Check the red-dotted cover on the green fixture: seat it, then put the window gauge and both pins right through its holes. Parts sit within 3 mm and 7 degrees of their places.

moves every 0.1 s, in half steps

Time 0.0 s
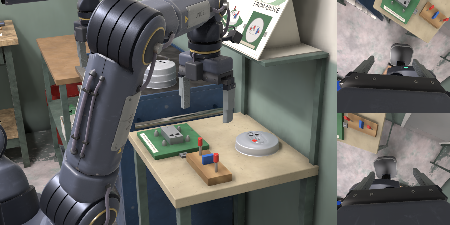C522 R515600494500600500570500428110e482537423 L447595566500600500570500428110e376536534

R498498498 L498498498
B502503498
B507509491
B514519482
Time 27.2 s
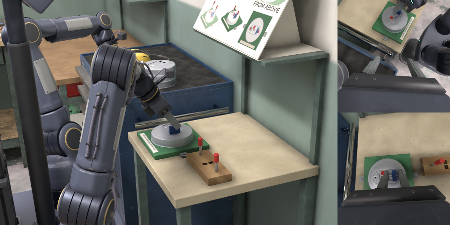C522 R499651599554582519534500406028e465578514 L457635643534587464427500431080e388577603

R506452475
R519462448
R530482417
R540492394
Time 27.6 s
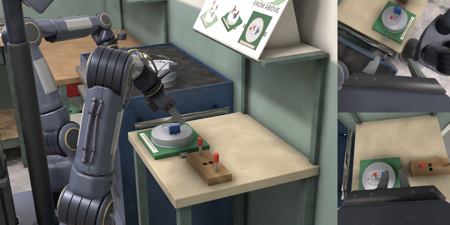C522 R504645587554582520534500406028e464576503 L457635643534587463427500431080e388577603

R542502392
R539506406500502500500
R533508429
R522506454
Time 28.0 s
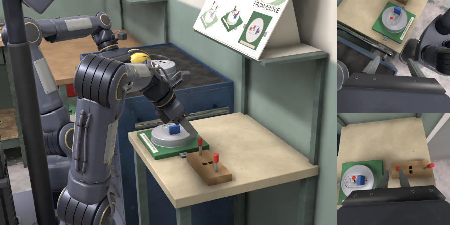C522 R511646571554582519534500406028e462576487 L457634643534587464427500431080e388577603

R512504475
hold
hold
hold
R506508501
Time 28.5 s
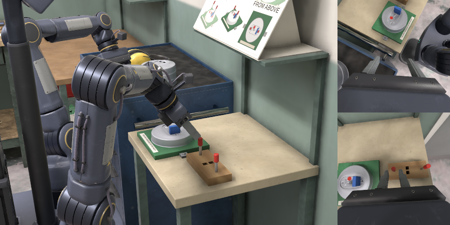C522 R513646568554582519534500406028e461576485 L457635643534587464427500431080e388577603

R512518503
R519528506
R521530506
R517526506
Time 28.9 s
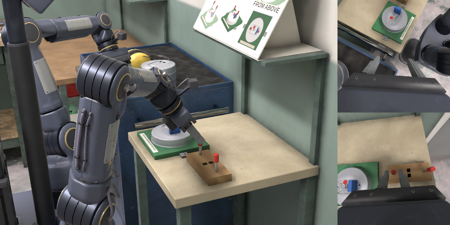C522 R516652569554582519533500406028e463576488 L457635643534587464427500431080e388577603

R510516503
R506508499
hold
hold
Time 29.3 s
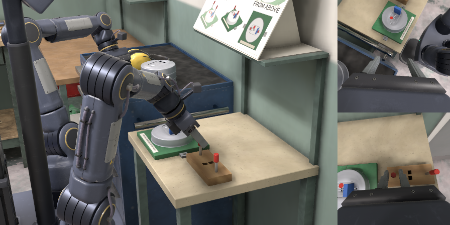C522 R518654570554582519533500406028e464576490 L457635643534587464427500431080e388577603

R498498500500500500472
hold
hold
hold
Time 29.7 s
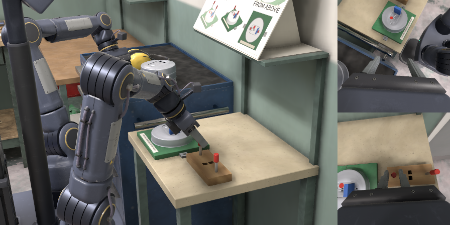C522 R518654570554582519533500406025e464576490 L457635643534587464427500431080e388577603

hold
hold
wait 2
R500498498
R500490498
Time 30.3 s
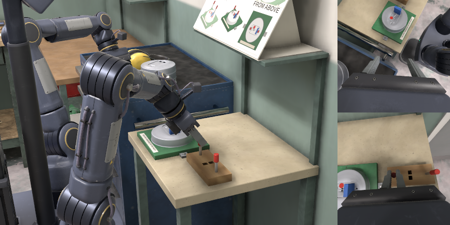C522 R518654570554582519533500406012e464576490 L457635643534587464427500431080e388577603

R498480498
R498472498
R498464500
R491452511
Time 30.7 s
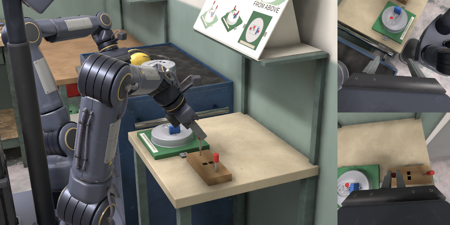C522 R518648570554582519533500406012e464576488 L457635643534587464427500431080e388577603

R482444526
R470440549
R462446568
R454458583
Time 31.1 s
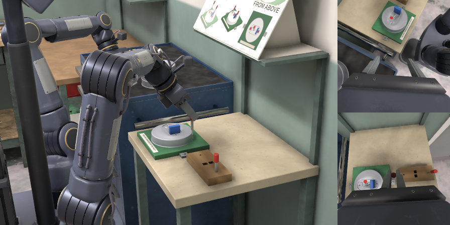C522 R512636582554582519533500406012e464576493 L457635643534587464427500431080e388577603

R448474591
R446486593
R446496593
R454512583
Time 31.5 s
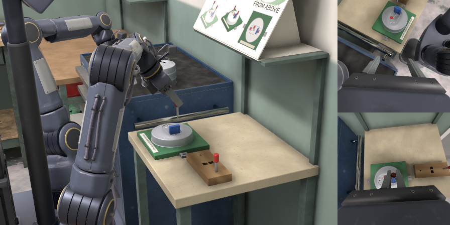C522 R501634601554582519533499406012e465577510 L457635643534587464427500431080e388577603

R459528574
R467536559
R474536547
R483528530
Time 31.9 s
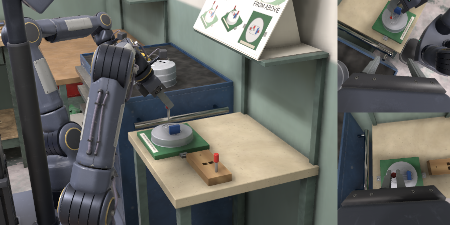C522 R495642613554582519533499406012e464580524 L457635643534587464427500431080e388577603

R490518517
R495508507
R498502500
hold
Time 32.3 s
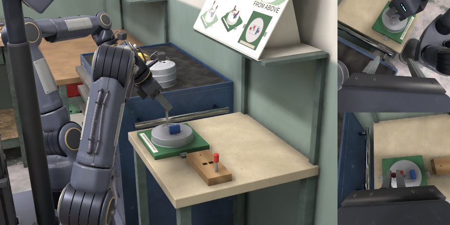C522 R494643615554582519533500406012e463581526 L457635643534587464427500431080e388577603

hold
hold
hold
R498498496
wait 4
R500500498
R500506498
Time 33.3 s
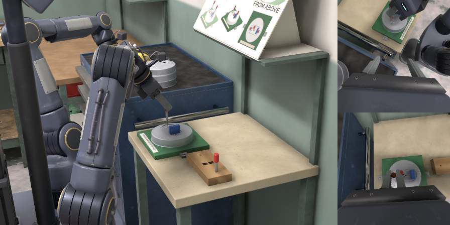C522 R494643614554582519533500406012e463581526 L457635643534587464427500431080e388577603

R500512498
R500516496
R500518496
R500518498
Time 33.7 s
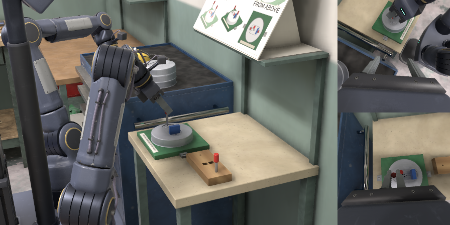C522 R494647614554582519533500406012e463581527 L457635643534587464427500431080e388577603

R500514498
R500508498
hold
hold
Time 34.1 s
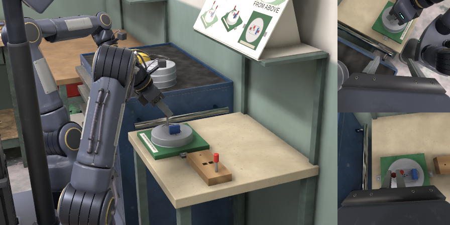C522 R494649614554582519533500406012e463581527 L457635643534587464427500431080e388577603

hold
R498498496500500500516
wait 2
R500498498
hold
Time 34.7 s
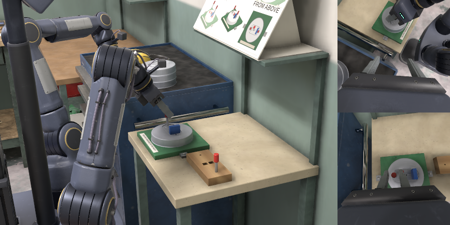C522 R494649614554582519533500406028e463581527 L457635643534587464427500431080e388577603

hold
R500494498
R498484498
R498466496
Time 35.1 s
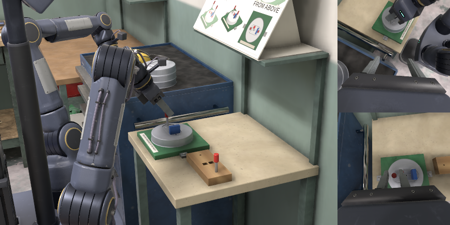C522 R494648614554582519533500406028e463581527 L457635643534587464427500431080e388577603

R496450496
R499444488
R505450471
R517468442
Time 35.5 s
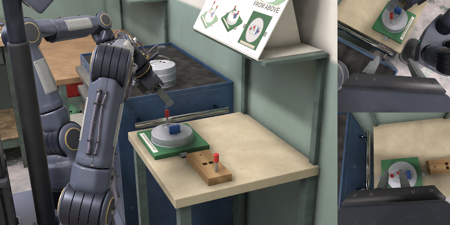C522 R495637611554582519533500406028e463579523 L457635643534587464427500431080e388577603

R530488413
R538504392
R542512386
R542514386500500500500
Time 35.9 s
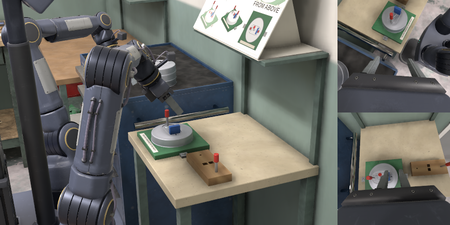C522 R501637593554582519534500406028e463576504 L457635643534587464427500431080e388577603

R545516383
R545516385500500500500
R545518385
R545518385
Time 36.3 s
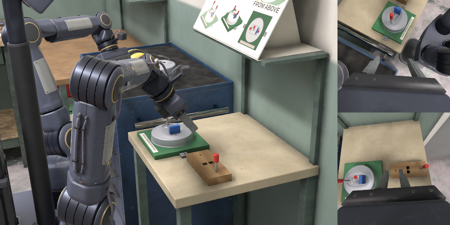C522 R512642566554582520534500406028e460576484 L457635643534587463427500431080e388577603

R545520385
R541518398
R534516412
R526512433
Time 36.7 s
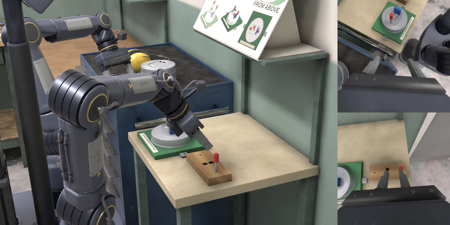C522 R520645546554582520534500406028e453579469 L457634643534587464427500431080e388577603

R518508456
R510504475
hold
hold
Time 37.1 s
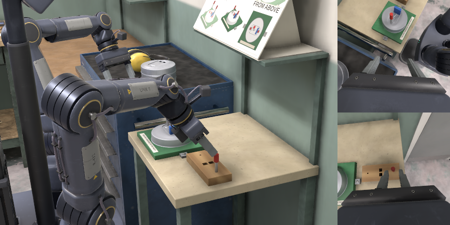C522 R522646542554582519534500406028e450580466 L457635643534587464427500431080e388577603

hold
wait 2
R500498502
hold
hold
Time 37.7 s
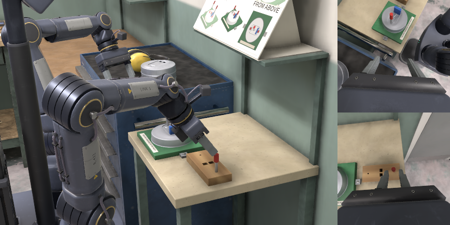C522 R522646542554582519534500406028e451580466 L457635643534587464427500431080e388577603

hold
R504510502
R510520503
R517530506
R519530506
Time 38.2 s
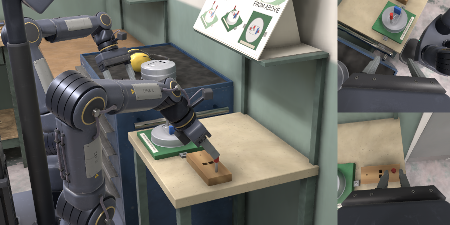C522 R524650543554582519534500406028e453579469 L457634643534587464427500431080e388577603

R516526504
R512518503
R506508501
hold
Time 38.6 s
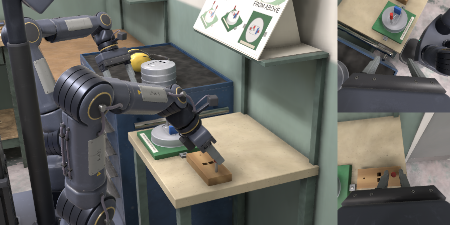C522 R527654544554582519534500406028e455578472 L457635643534587464427500431080e388577603

hold
R498498498500500500471
hold
hold
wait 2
